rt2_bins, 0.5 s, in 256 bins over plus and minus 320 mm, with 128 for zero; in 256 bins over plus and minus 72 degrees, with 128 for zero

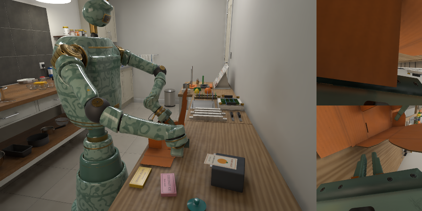R 539 -200 69, -3 78 -63, -1 63 78, 15. L 473 103 36, 72 0 -69, -2 100 -2, 2. Base. Camera 651 -996 500, -24 93 -28, 97 24 -3

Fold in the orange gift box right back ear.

0 114 141 121 128 112 120 221 128 128 128 128 128 128 253 128 128 128
